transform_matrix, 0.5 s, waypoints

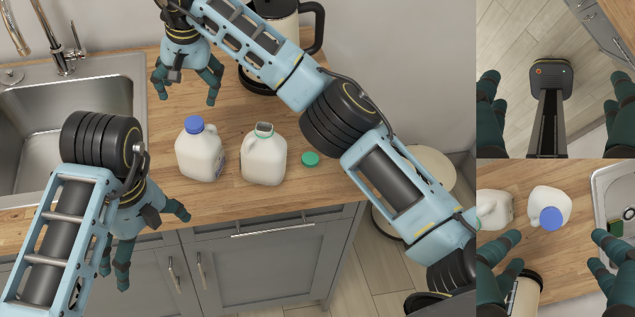R 622 -314 236, 10 -2 -99, 88 47 8, 73, tips 19 -44 131, 19 45 131, -19 45 131, -19 -46 131. L 473 -40 221, 0 0 -100, 0 -100 0, 112, tips 19 66 131, 19 -66 131, -19 -66 131, -19 66 131. Camera 171 104 782, 39 -48 -78, -80 -59 -4
right matrix: -0.471 0.876 0.105 0.622 0.880 0.475 -0.018 -0.314 -0.066 0.083 -0.994 0.236; gripper: 0.073; thumb: 0.019 -0.044 0.131; index: 0.019 0.045 0.131; middle: -0.019 0.045 0.131; ring: -0.019 -0.046 0.131
left matrix: 1.000 0.001 -0.002 0.473 0.001 -1.000 0.002 -0.040 -0.002 -0.002 -1.000 0.221; gripper: 0.112; thumb: 0.019 0.066 0.131; index: 0.019 -0.066 0.131; middle: -0.019 -0.066 0.131; ring: -0.019 0.066 0.131

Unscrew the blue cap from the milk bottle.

right matrix: -0.473 0.880 0.046 0.622 0.880 0.474 -0.009 -0.314 -0.030 0.036 -0.999 0.205; gripper: 0.039; thumb: 0.019 -0.025 0.130; index: 0.019 0.018 0.128; middle: -0.019 0.018 0.128; ring: -0.019 -0.018 0.128
left matrix: 1.000 0.001 -0.001 0.473 0.001 -1.000 0.002 -0.039 -0.001 -0.002 -1.000 0.221
